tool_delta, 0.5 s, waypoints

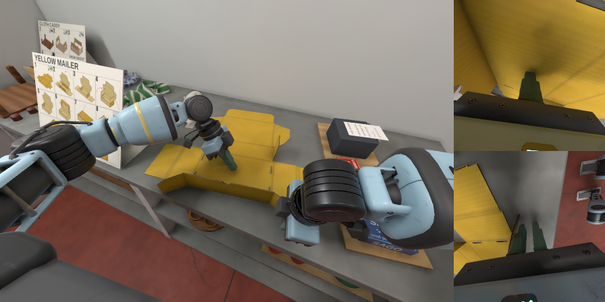R 143 416 175, -2 98 20, -24 19 -95, 14. L 18 423 357, 47 84 -27, 27 15 95, 0. Base. Camera 1221, 0 70 71, 100 0 0

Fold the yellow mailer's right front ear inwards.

R502441507496498504524 L503502506500500500501 B500500500
